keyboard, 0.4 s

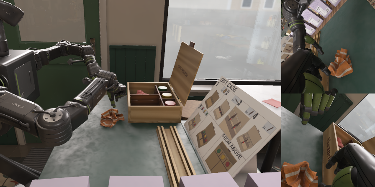R -108 442 940, 7 97 21, 17 -22 96, 20, tips 15 22 124, 15 71 125, 6 44 75, -10 40 66, -21 39 60. L -214 418 1060, 30 95 -7, -34 18 92, 18, tips 15 -24 124, 15 -70 125, 7 -43 74, -10 -41 66, -22 -39 59. Base. Camera 1347, 1 38 92, 100 -4 0

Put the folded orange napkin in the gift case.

R> a1 f11 w10 k2 e6 l2
